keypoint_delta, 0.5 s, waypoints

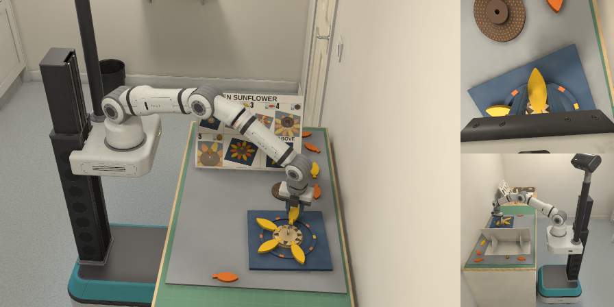R 241 1272 1329, 4 99 13, 95 1 -32, 34. Base. Camera 1339, 1 61 79, 100 -1 0

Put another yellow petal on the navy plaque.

R500509500507501497492500502 B500500500
